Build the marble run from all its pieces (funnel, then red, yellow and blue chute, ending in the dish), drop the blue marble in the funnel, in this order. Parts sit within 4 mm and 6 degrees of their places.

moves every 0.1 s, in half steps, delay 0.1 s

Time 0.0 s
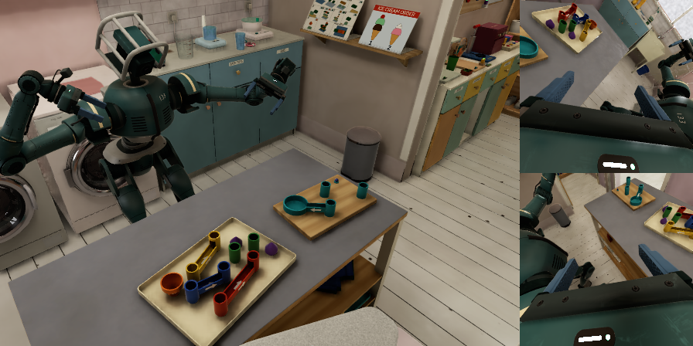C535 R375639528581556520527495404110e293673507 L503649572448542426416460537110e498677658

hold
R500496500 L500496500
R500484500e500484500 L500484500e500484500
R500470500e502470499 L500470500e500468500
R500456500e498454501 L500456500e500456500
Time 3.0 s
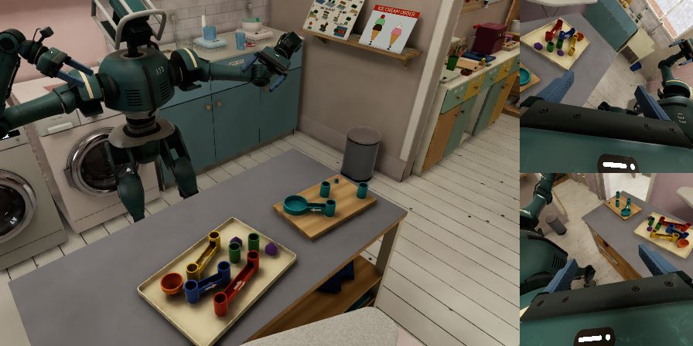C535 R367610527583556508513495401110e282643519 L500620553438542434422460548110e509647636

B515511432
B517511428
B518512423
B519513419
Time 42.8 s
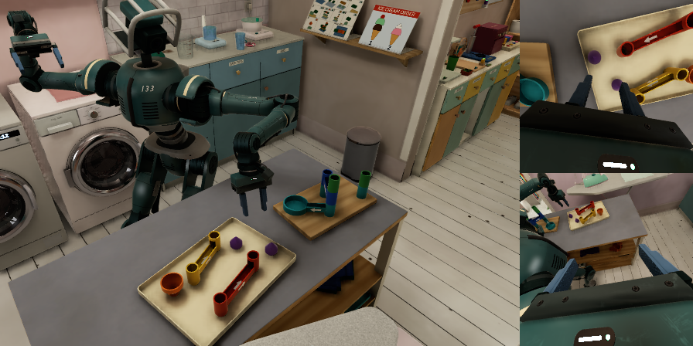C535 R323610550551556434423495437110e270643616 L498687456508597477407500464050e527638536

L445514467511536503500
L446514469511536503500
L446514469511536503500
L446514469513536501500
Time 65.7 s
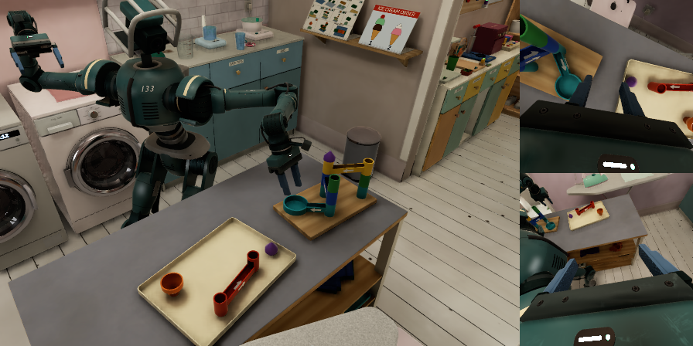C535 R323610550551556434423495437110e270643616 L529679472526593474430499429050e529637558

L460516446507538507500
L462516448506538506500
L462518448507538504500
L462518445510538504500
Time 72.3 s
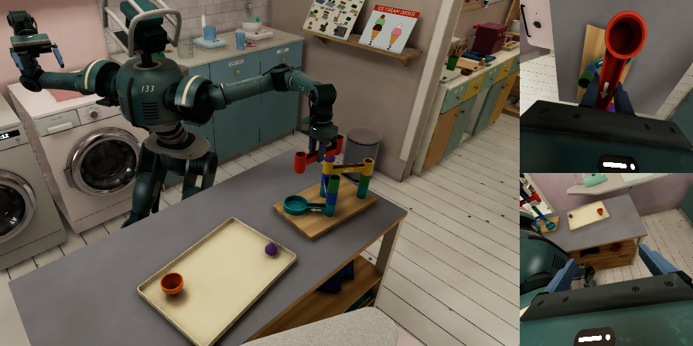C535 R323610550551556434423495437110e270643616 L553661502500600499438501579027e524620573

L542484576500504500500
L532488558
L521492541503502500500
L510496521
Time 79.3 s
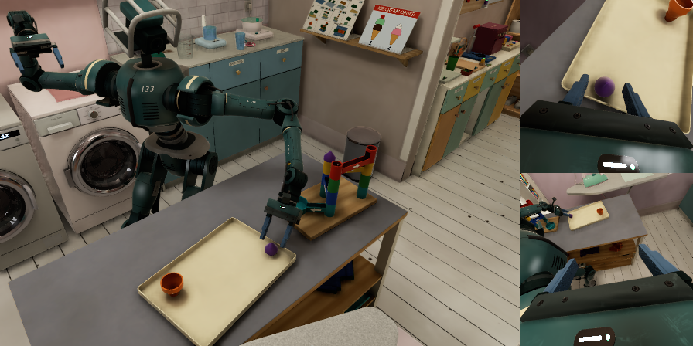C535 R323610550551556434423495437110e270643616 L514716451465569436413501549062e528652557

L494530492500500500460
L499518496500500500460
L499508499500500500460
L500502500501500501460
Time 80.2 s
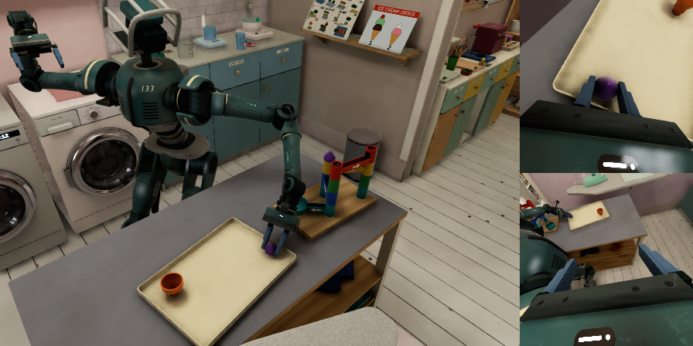C535 R323610550551556434423495437110e270643616 L513721450465569437413500549039e528653554

hold
hold
L504478501
L510454504
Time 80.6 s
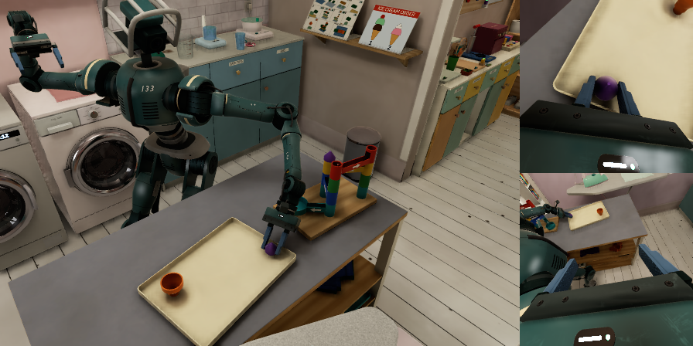C535 R323610550551556434423495437110e270643616 L513720450465569437413500549039e528653554

L523434509500494500500
L533424510499486501500
L538426510499474501500e501470538
L540436511500466500500e500462540
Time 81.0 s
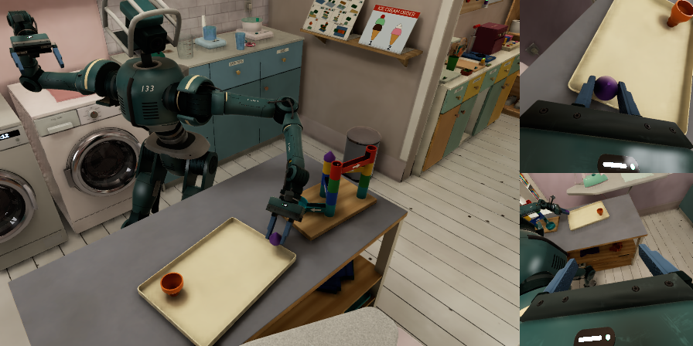C535 R323610550551556434423495437110e270643616 L518706452469569434410500543039e528647561

L540446511500462500500
L540450511500460500500
L540450511500460500500
L540450511500460500500
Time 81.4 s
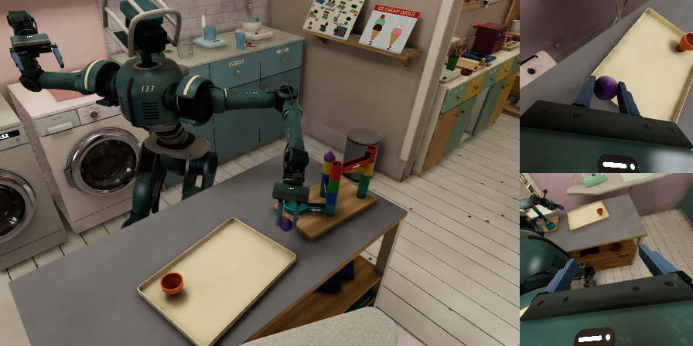C535 R323610550551556434423495437110e270643616 L526695454488569429401500517039e528635566

L542450514500460500500e493454518
L544452516499460501500
L547450518499458501500
L547452521500458500500
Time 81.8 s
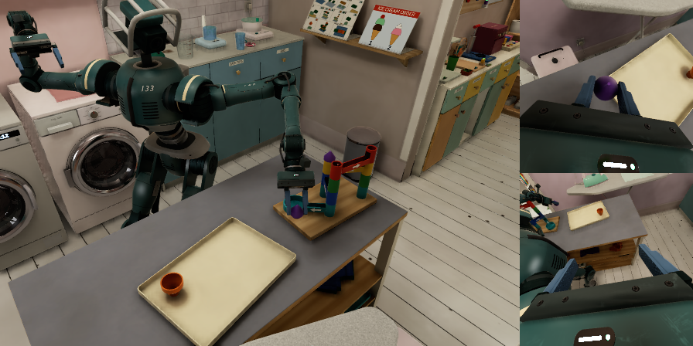C535 R323610550551556434423495437110e270643616 L535685457508569428401500489039e526627570

L548450523500460500500
L549452527500460500500
L549452530500460500500
L551452531500458500500
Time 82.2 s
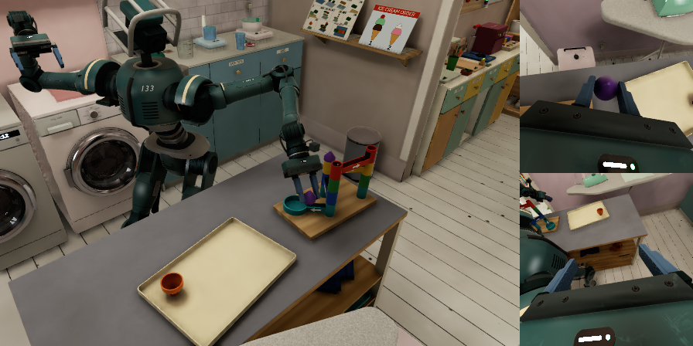C535 R323610550551556434423495437110e270643616 L545674463529569434408500461039e525623573

L552452535500460500500
L554454540500460500500
L555456547500460500500
L557458551500460500500
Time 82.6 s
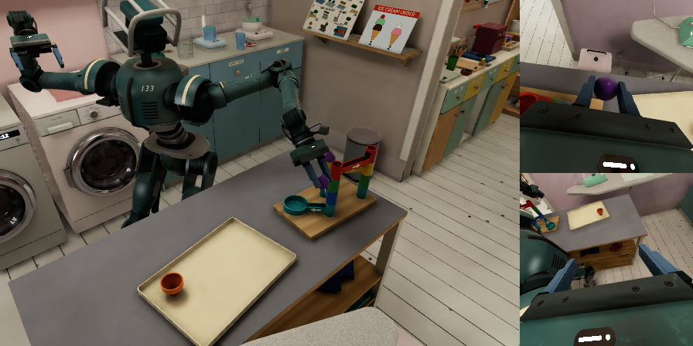C535 R323610550551556434423495437110e270643616 L556665470546569444423500436039e523619576

L558462555500460500500
L558466561500460500500
L559474568501460501500e490490516
L561480572500460500500
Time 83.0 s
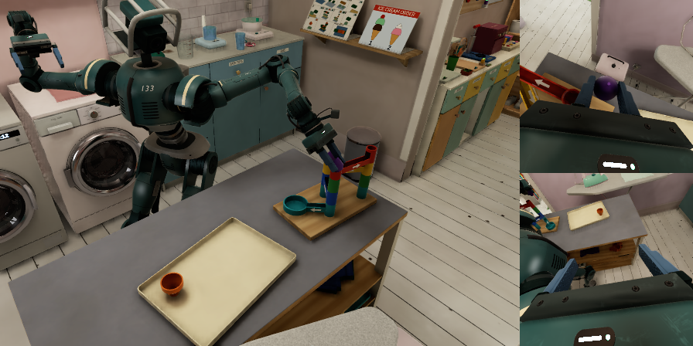C535 R323610550551556434423495437110e270643616 L568657482560569460445499417039e521616579

L562488576500460500500
L565494579500460500500
L565502574500468500500
L562506565501476499500
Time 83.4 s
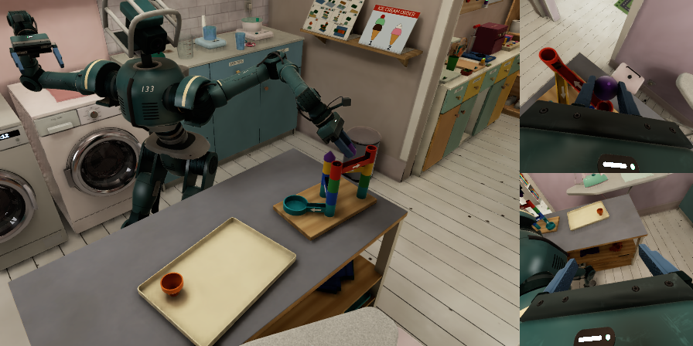C535 R323610550551556434423495437110e270643617 L581655498568570478470499405039e519614582

L549508550501486499500
L532506533
L516504516
hold
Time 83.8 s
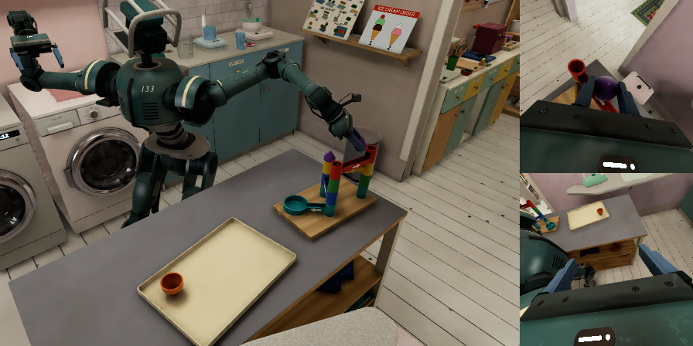C535 R323610550551556434423495437110e270643617 L590656508570570484478500402039e519615584

L500500500
hold
L503498503
L514492514
L530488527
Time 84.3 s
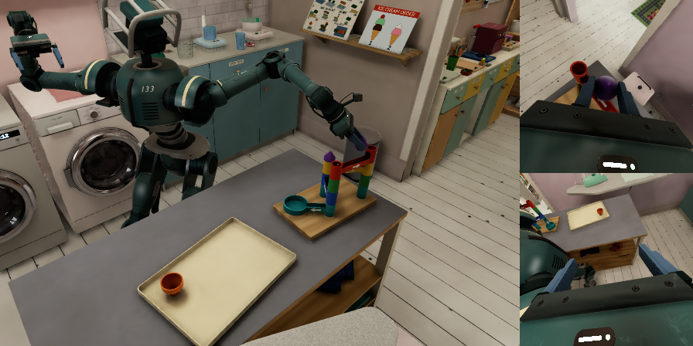C535 R323610550551556434423495437110e270643617 L591656508570570484478500402039e518615584

L540490537e499512513
L545496540499500501500e501514510
L544508538e501516510
L538518535e503518508
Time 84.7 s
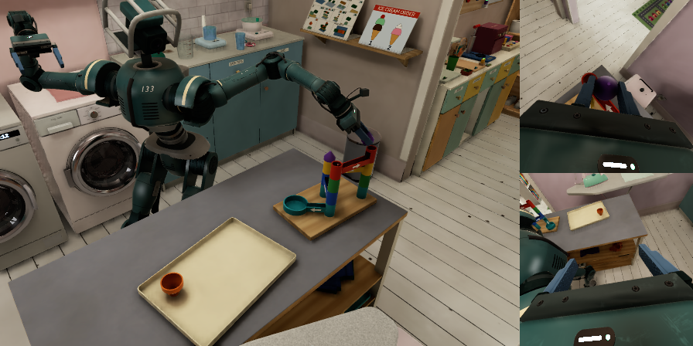C535 R323610550551556434423495437110e270643616 L600655516570570484478499402039e518617587

L525528525
L516530516
L506528506
L501524501
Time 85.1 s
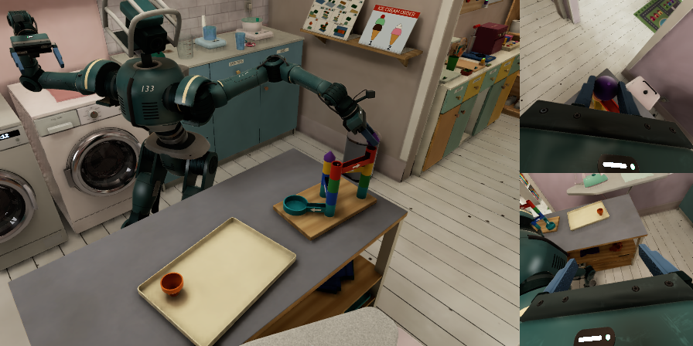C535 R323610550551556434423495437110e270643616 L604660520570570484478499402039e519621588

L500522500
L500520500
L499520499501500501500
L501522499
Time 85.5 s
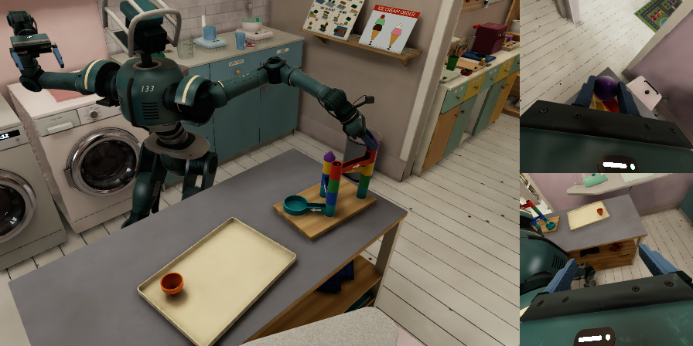C535 R323610550551556434423495437110e270643616 L604665520570570484478499402039e519622588

L501524499501498504500
L503530497501498507500
hold
L503532497
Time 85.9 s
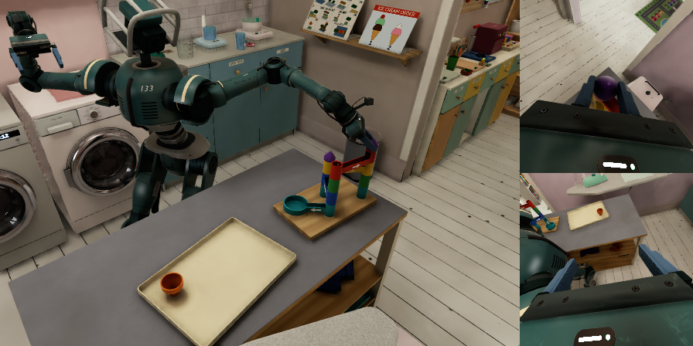C535 R322610550551555434423496437110e270643616 L604665520570569484479500402039e519622587

hold
hold
L501516499501500504500
L500504500501500501500
L500502500
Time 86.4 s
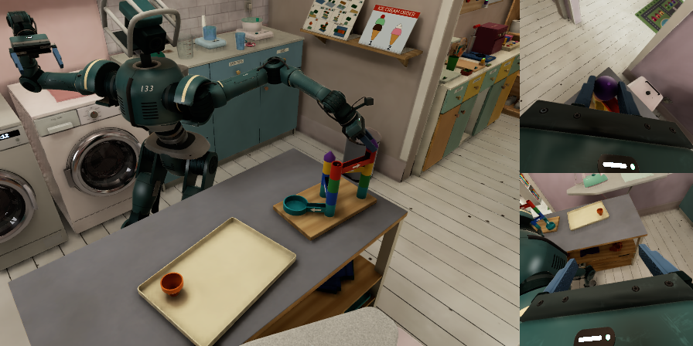C535 R323610550551556434423495437110e270643616 L604665520570569485479500402039e519622588

L500500500500500500523
hold
hold
hold
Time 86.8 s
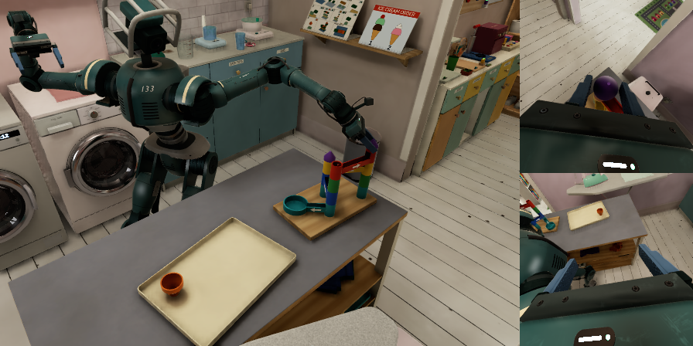C535 R323610550551556434423495437110e270643616 L604665520571569484479500402059e519622588

hold
hold
L497498500
L484486496
L467472493500500500524
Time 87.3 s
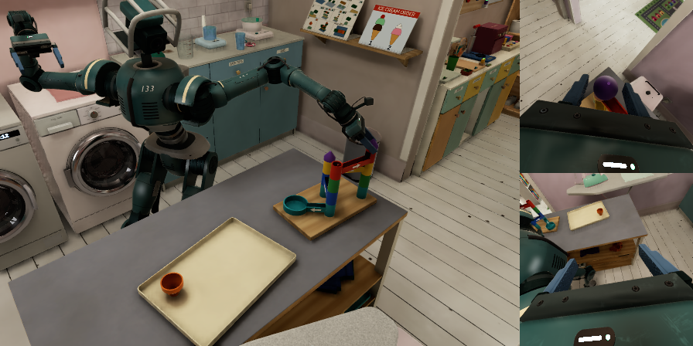C535 R323610550551556434423495437110e270643616 L603664520570569485479500402062e519621588

L442466482e490500518
L422472470e499532518
L410480460500504500500e504548516
L407488457500508500500e503538511
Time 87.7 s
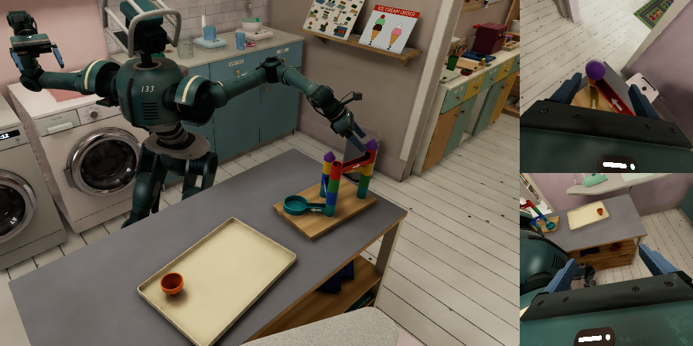C535 R323610550551556434423495437110e270643617 L588658515570569484478500403086e518625591

L404494455500512500500e501518504
L401500452500514500500e501504499
L402502450500516500500e504500493
L404506449500518500500
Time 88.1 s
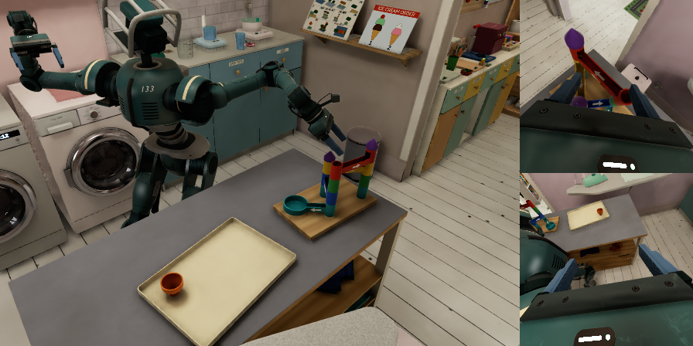C535 R323610550551556434423495437110e270643616 L568657505569569477469500405086e518627592

L404508446500518500500
L404512446500518500500
L404514446499518499500
L405516448499518499500
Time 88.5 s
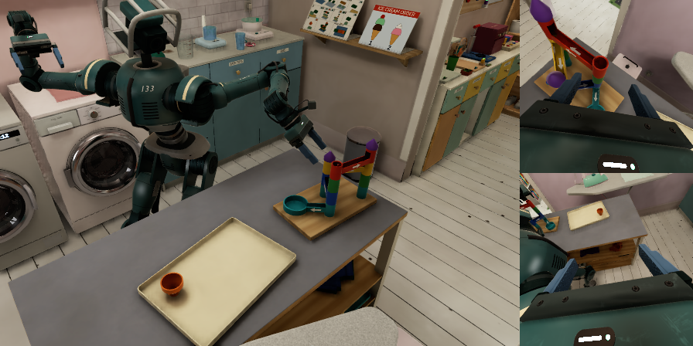C535 R323610550551556434423495437110e270643616 L548660494566568468457500410086e521626586

L407518446500518500500
L408520445500518500500
L407522443499518501500e524510434
L410524443499520501500e520512424
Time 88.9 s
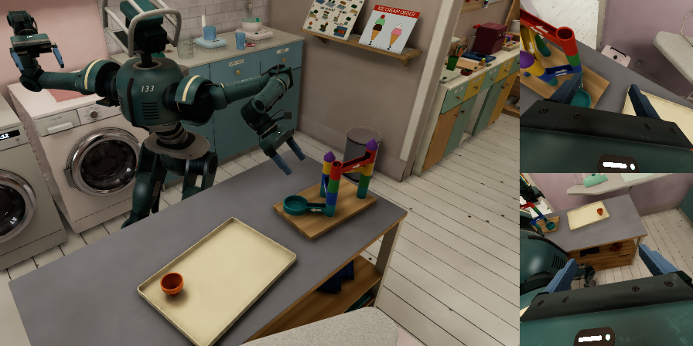C535 R323610550551556434423495437110e270643616 L529664483562568460445500416086e525626574

L412528441499520499500e518512417
L412532441499520499500
L414534439499520499500
L415534438500520500500
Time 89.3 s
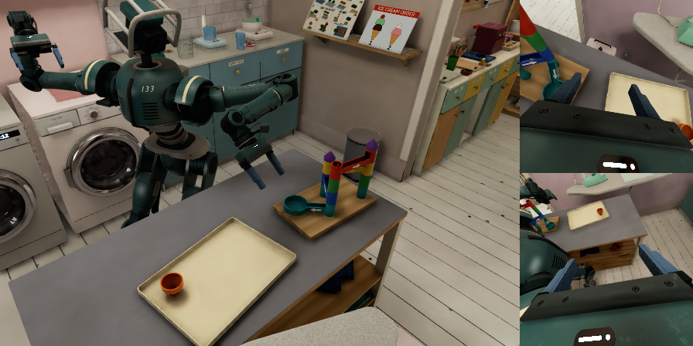C535 R323610550551556434423495437110e270643617 L510670471556567451434500425086e528629555

L417536436500520500500
L417536436499520499500
L417536436499522499500
L418534435500522500500
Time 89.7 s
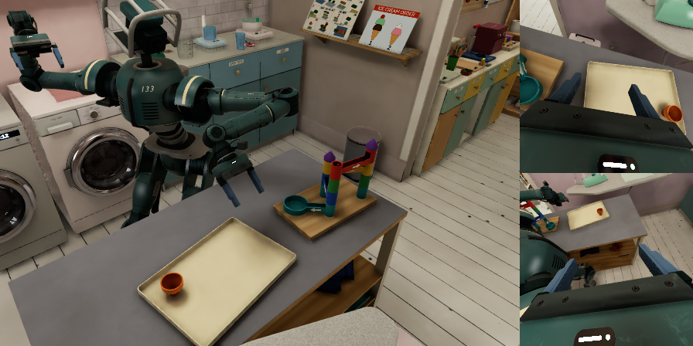C535 R323610550551556434423495437110e270643617 L493677457549566443424500435086e526634534

L418532435499522501500
L415530435497520500500
L414530436499522499500
L414528436499522499500
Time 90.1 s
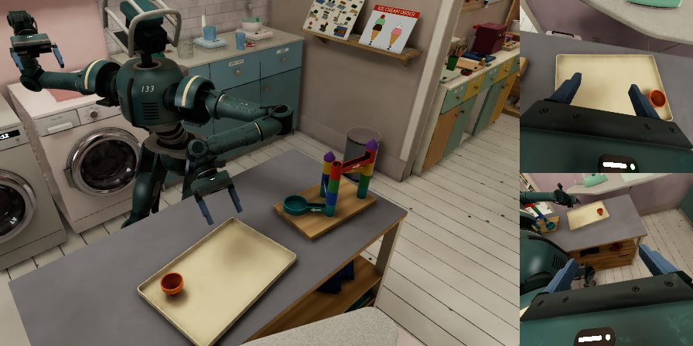C535 R323610550551556434423495437110e270643617 L475684444540566436415500447086e519642516

L415526435497522500500
L414526436497522500500e452528438
L414526436499522501500
L415522438499520499500
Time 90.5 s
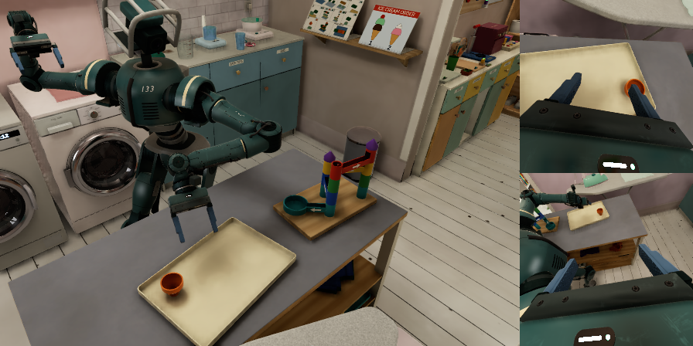C535 R323610550551556434423495437110e270643617 L457689430529565430408499461086e508649503

L424522443499514499500
L435518452499508501500
L452514463499504501500
L467508476
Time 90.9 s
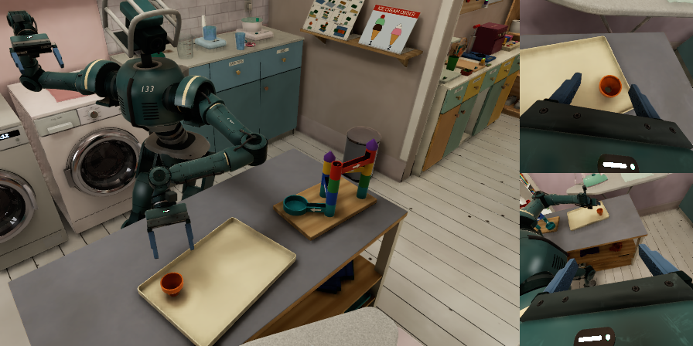C535 R323610550551556434423495437110e270643617 L444693420524564427405499468086e497654494

L482504487
hold
hold
hold
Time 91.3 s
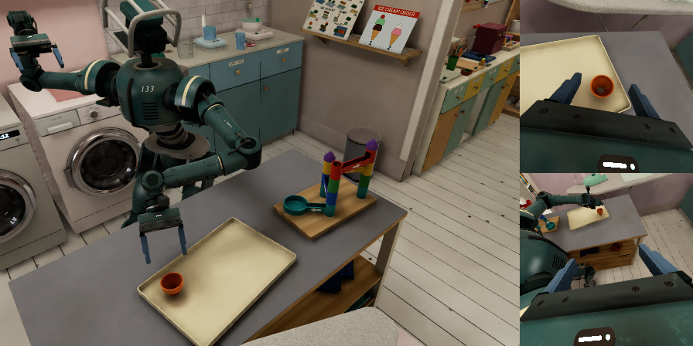C535 R323610550551556434423495437110e270643617 L441694418524564427405499468086e495655492

hold
L503520494
L506544486
L509564480
L509568477
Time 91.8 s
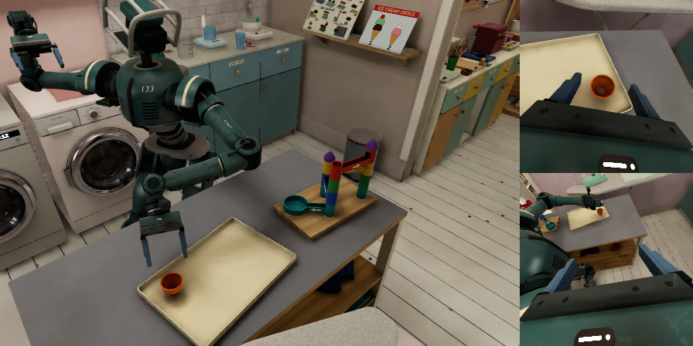C535 R323610550551556434423495437110e270643617 L442699416524564427405499468086e494657492

L507564479
L506554483e489512497
L504542487
L503528489500500500460
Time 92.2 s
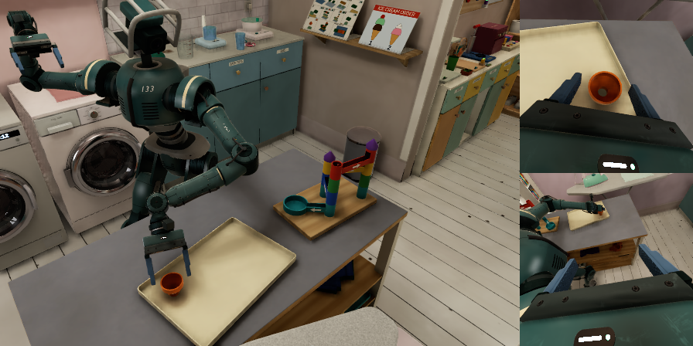C535 R323610550551556434423495437110e270643616 L443712412524564427405499468086e492660492

L503518494500500500460
L501508499500500500460
hold
hold
